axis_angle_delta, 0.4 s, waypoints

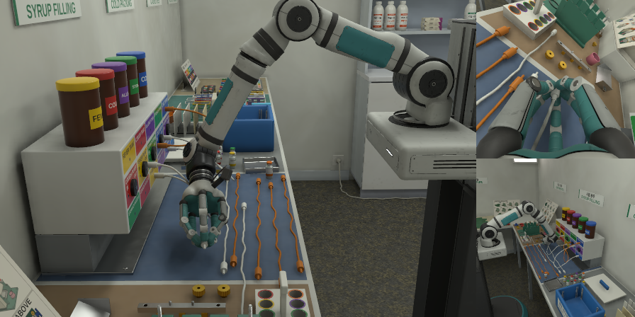R 594 259 865, -10 87 -49, 96 -4 -27, 9, tips 0 -11 145, 12 -3 145, 7 11 146, -7 11 145, -11 -4 145. Base. Camera 496 1192 1375, 2 -94 -33, -100 -2 -2

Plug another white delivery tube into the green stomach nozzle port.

position: 0.1 3.9 15.5; rotation: -0.40 -0.91 -0.07 9.2; gripper: 1.9; thumb: 0.0 2.3 -1.7; index: -3.0 0.9 -2.5; middle: -1.9 -2.9 -2.8; ring: 1.8 -2.7 -2.6; little: 3.0 1.2 -2.5
